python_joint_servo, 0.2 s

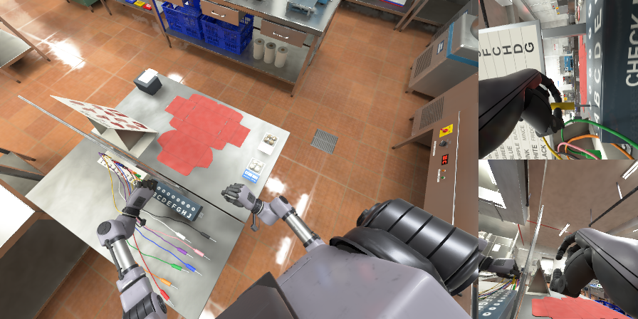R joints -33 -3 106 137 -45 -118, 333 -35 175, 73 63 -28, 44 -10 89, 8, tips 15 30 108, 22 63 109, 5 43 74, -11 40 66, -27 38 60. L joints 13 18 72 102 -54 -148, 600 226 115, 88 -23 -41, 7 93 -36, 1, tips 13 -34 108, 22 -55 110, 5 -45 63, -12 -43 55, -28 -40 51. Torso joints 577. Base. Head -34 69. Camera 206 -32 861, 30 -20 -93, -57 -82 0
right.servo_j([-0.572, -0.060, 1.842, 2.396, -0.787, -2.068])
right.gripper.move(0.008)
right.move_thumb(0.015, 0.030, 0.108)
right.move_index(0.022, 0.063, 0.109)
right.move_middle(0.005, 0.043, 0.074)
right.move_ring(-0.011, 0.040, 0.066)
right.move_little(-0.027, 0.038, 0.060)
left.servo_j([0.231, 0.311, 1.254, 1.786, -0.936, -2.577])
left.gripper.move(0.001)
left.move_thumb(0.013, -0.034, 0.108)
left.move_index(0.022, -0.055, 0.110)
left.move_middle(0.005, -0.045, 0.063)
left.move_ring(-0.012, -0.043, 0.055)
left.move_little(-0.028, -0.040, 0.051)
torso.move(0.577)
base.move(0.000, 0.000, 0.000)
head.move(-0.601, 1.201)

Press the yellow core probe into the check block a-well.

right.move_ring(-0.012, 0.041, 0.066)
right.move_little(-0.027, 0.038, 0.059)
left.servo_j([0.234, 0.309, 1.239, 1.791, -0.939, -2.590])
left.gripper.move(0.000)
left.move_thumb(0.017, -0.046, 0.103)
left.move_index(0.021, -0.044, 0.103)
left.move_little(-0.027, -0.040, 0.051)
